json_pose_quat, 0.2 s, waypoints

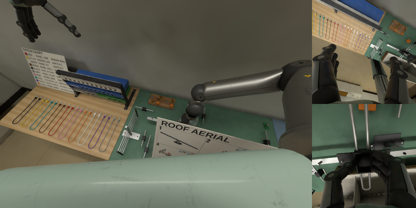R 375 -214 143, -1 -4 -100, -35 -94 4, 34, tips 0 -26 144, 23 25 146, 0 25 146, -23 25 146. L 581 329 620, 0 0 -100, 0 -100 0, 126, tips 0 76 145, 23 -74 147, 0 -74 147, -23 -74 147. Base. Camera 124 -5 845, 52 -4 -85, -7 -100 0
{"right": {"position": [0.375, -0.214, 0.143], "rotation": [0.021, 0.984, -0.178, -0.003], "gripper": 0.034, "thumb": [0.000, -0.026, 0.144], "index": [0.023, 0.025, 0.146], "middle": [0.000, 0.025, 0.146], "ring": [-0.023, 0.025, 0.146]}, "left": {"position": [0.581, 0.329, 0.620], "rotation": [0.000, 1.000, 0.000, -0.001], "gripper": 0.126, "thumb": [0.000, 0.076, 0.145], "index": [0.023, -0.074, 0.147], "middle": [0.000, -0.074, 0.147], "ring": [-0.023, -0.074, 0.147]}, "base": [0.000, 0.000, 0.000]}

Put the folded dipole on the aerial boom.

{"right": {"position": [0.376, -0.214, 0.141], "rotation": [0.016, 0.984, -0.178, 0.000], "gripper": 0.019, "thumb": [0.000, 0.005, 0.131], "index": [0.023, 0.005, 0.139], "middle": [0.000, 0.007, 0.141], "ring": [-0.023, 0.005, 0.139]}}
